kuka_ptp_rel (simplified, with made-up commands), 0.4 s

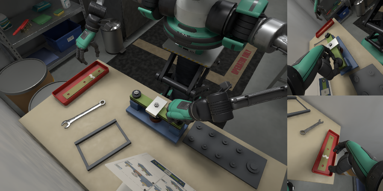R joints 115 102 -104 140 -119 70 -127, 401 -339 953, 0 1 -100, 98 -20 -1, 54, tips 15 12 125, 24 81 125, 7 81 125, -10 40 66, -22 39 60. L joints 117 64 -110 107 127 -63 -59, 449 176 960, 1 1 -100, 3 100 1, 5, tips 19 -32 107, 18 -59 108, 6 -45 62, -10 -43 56, -22 -42 51. Torso joints 226. Base. Camera 772 282 1542, -46 -38 -80, -60 80 -3

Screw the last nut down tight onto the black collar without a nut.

R: GRIP(53.7)
L: PTP_REL {A1 -5.62, A2 -15.19, A3 4.74, A4 -15.84, A5 4.62, A6 -25.97, A7 -36.83}
L: GRIP(0.0)
